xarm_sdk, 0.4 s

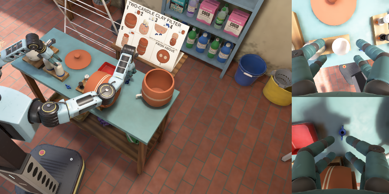R 569 -472 929, 5 7 -100, -45 -89 -8, 20, tips 19 -18 131, 19 18 131, -19 18 131, -19 -18 131. L 514 -25 994, 30 -18 -94, -51 -86 0, 57, tips 19 37 131, 19 -37 131, -19 -37 131, -19 36 131. Base. Camera -374 -716 2194, 53 6 -85, 20 -98 6
right.set_servo_cartesian([569.4, -472.1, 928.6, -175.4, -0.7, -26.9])
right.set_gripper_position(152)
right.move_thumb(18.6, -18.2, 131.3)
right.move_index(18.6, 17.9, 131.2)
right.move_middle(-18.6, 17.9, 131.2)
right.move_ring(-18.6, -17.9, 131.2)
left.set_servo_cartesian([513.9, -25.2, 994.0, -180.0, -20.3, -30.5])
left.set_gripper_position(433)
left.move_thumb(18.6, 36.6, 130.7)
left.move_index(18.6, -36.5, 130.9)
left.move_middle(-18.6, -36.5, 130.9)
left.move_ring(-18.6, 36.5, 130.9)
base.move(0.0, 0.0, 0.0)

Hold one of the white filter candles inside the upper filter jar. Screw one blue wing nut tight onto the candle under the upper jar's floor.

right.set_servo_cartesian([572.1, -471.4, 906.3, -180.4, 0.0, -29.9])
right.set_gripper_position(155)
right.move_thumb(18.6, -18.9, 131.2)
right.move_index(18.6, 18.4, 131.3)
right.move_middle(-18.6, 18.4, 131.3)
right.move_ring(-18.6, -18.3, 131.3)
left.set_servo_cartesian([514.3, -26.2, 994.4, -180.1, -20.3, -30.5])
left.set_gripper_position(434)
left.move_thumb(18.6, 36.8, 130.7)
left.move_index(18.6, -36.9, 130.9)
left.move_middle(-18.6, -36.9, 130.9)
left.move_ring(-18.6, 36.9, 130.9)
